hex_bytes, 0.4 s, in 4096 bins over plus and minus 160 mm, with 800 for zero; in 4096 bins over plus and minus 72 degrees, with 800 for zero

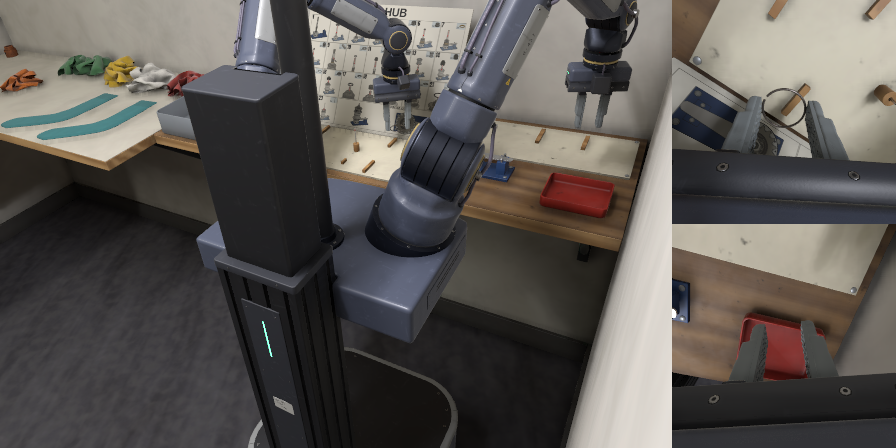R 490 523 1031, 0 100 0, 98 0 -19, 30. L 103 593 1239, 1 100 0, -100 1 -3, 39. Base. Camera 1501, -5 58 81, 100 9 0

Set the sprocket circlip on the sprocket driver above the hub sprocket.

800800800800800800BB4A495834D38017FC734BC1800800800
